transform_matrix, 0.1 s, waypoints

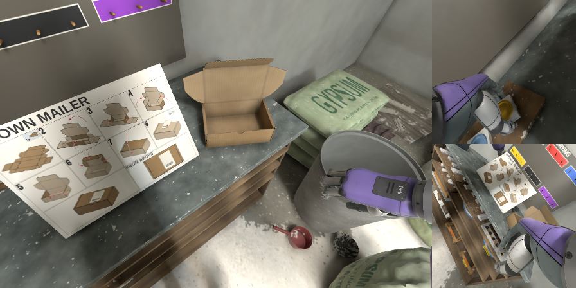R 287 -275 144, 24 -7 -97, 52 85 7, 33, tips 15 23 124, 21 71 125, 4 71 125, -12 71 121. L 487 596 24, 1 0 -100, -98 -20 -1, 51, tips 15 -16 124, 21 -82 125, 4 -82 125, -13 -82 122. Base. Head -2 54. Camera 146 -2 557, 58 -2 -81, -3 -100 0
right matrix: -0.817 0.524 0.239 0.287 0.524 0.849 -0.071 -0.275 -0.241 0.067 -0.968 0.144; gripper: 0.033; thumb: 0.015 0.023 0.124; index: 0.021 0.071 0.125; middle: 0.004 0.071 0.125; ring: -0.012 0.071 0.121
left matrix: 0.197 -0.980 0.010 0.487 -0.980 -0.197 -0.001 0.596 0.003 -0.010 -1.000 0.024; gripper: 0.051; thumb: 0.015 -0.016 0.124; index: 0.021 -0.082 0.125; middle: 0.004 -0.082 0.125; ring: -0.013 -0.082 0.122
base: 0.000 0.000 0.000
head: -0.029 0.947

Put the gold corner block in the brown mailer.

right matrix: -0.819 0.521 0.241 0.287 0.520 0.851 -0.074 -0.275 -0.244 0.065 -0.968 0.145; thumb: 0.015 0.024 0.124; ring: -0.012 0.072 0.121
left matrix: 0.205 -0.979 0.015 0.487 -0.979 -0.205 0.000 0.596 0.003 -0.014 -1.000 0.104; gripper: 0.037; thumb: 0.016 -0.032 0.121; index: 0.021 -0.073 0.125; middle: 0.004 -0.076 0.124; ring: -0.013 -0.080 0.122
head: -0.039 0.932
